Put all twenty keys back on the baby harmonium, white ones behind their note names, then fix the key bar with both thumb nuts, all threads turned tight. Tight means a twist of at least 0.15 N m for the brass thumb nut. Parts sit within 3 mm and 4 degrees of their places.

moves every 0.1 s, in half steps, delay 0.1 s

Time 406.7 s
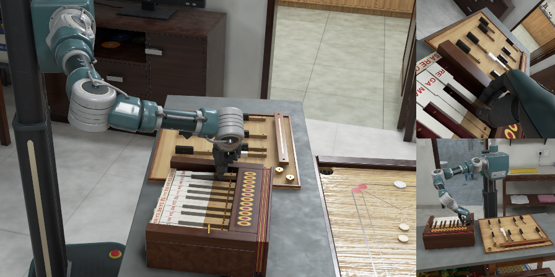C530 R513711581502600501499499600010t515535625i521561626m503558625r490541566l479539560e438645541

Rt500499500i500503500m500503500
Rt500499500i499503500m500503500
Rt500494499i500505500m500506500
Rt500494499i501503499m501505500
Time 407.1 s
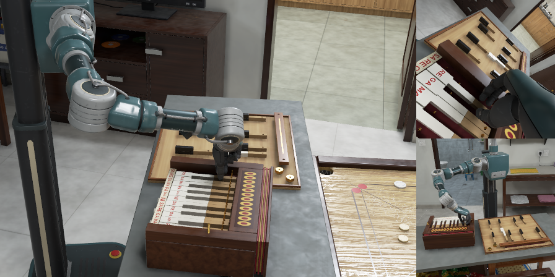C530 R513711580502600501499499600015t515533625i520565626m503563625r490541566l479539560e438645541

Ri503500499m502503500
Rt500498500
Rm502502501
R496496501i501499500m502502501
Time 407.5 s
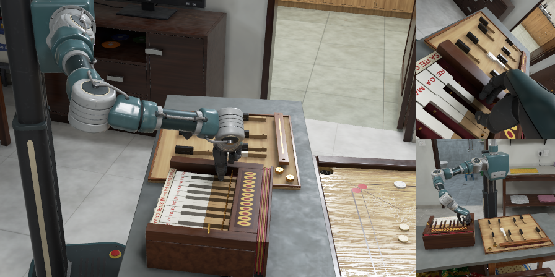C530 R513711580502600501499499600021t515529625i523565625m505565625r490541566l479539560e438645541

R496492501t500501500m502502501
R496482501
R496470503m500499500
R497450509m499498500
